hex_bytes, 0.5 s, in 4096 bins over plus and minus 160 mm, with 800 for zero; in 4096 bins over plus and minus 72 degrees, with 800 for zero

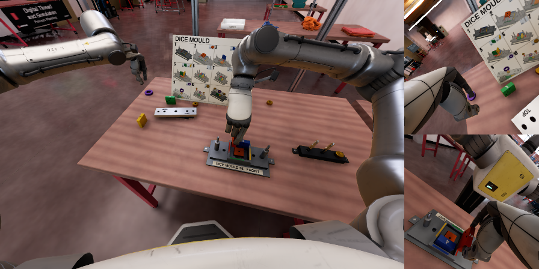R 115 347 289, 0 100 0, -22 0 -98, 31, tips 13 15 134, 16 77 135, 7 48 67, -11 46 60. L -273 314 596, 0 100 0, -11 0 -99, 11, tips 15 -32 134, 16 -70 135, 7 -47 81, -11 -44 71. Base. Camera 466, 0 77 64, 100 0 0

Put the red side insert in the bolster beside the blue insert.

8088098A27E37F07FFD8C800800800800800800800800800800800800800800800800800800E61800800800800800800800800800800800800800800800
